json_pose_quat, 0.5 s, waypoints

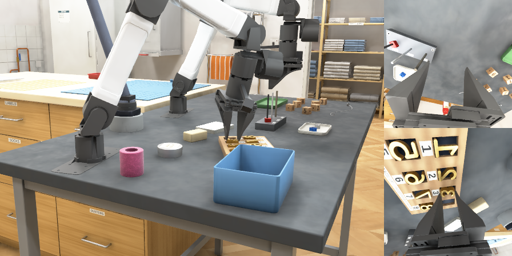R 348 -107 33, -22 12 -97, -86 -48 14, 29. L 396 295 119, -1 -1 -100, 0 100 -1, 75. Camera 531 -1041 271, -29 93 -23, 95 30 1
{"right": {"position": [0.348, -0.107, 0.033], "rotation": [0.007, 0.852, -0.508, -0.126], "gripper": 0.029}, "left": {"position": [0.396, 0.295, 0.119], "rotation": [0.003, -0.001, -1.000, 0.003], "gripper": 0.075}}

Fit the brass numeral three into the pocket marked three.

{"right": {"position": [0.347, -0.110, 0.031], "rotation": [-0.051, 0.854, -0.501, -0.132], "gripper": 0.019}}
